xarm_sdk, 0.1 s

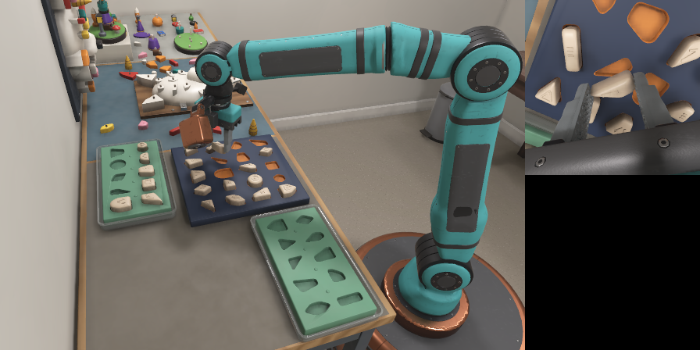R 641 -336 76, 0 0 -100, -72 70 0, 44. Base. Camera 824 493 673, -27 -72 -64, -95 31 6
arm.set_servo_cartesian([641.3, -335.8, 75.7, -179.9, -0.1, -134.3])
arm.set_gripper_position(337)
base.move(0.0, 0.0, 0.0)

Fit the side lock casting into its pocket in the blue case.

arm.set_servo_cartesian([640.4, -336.0, 75.5, -180.1, 0.1, -134.0])
arm.set_gripper_position(259)
base.move(0.1, 0.0, 0.0)
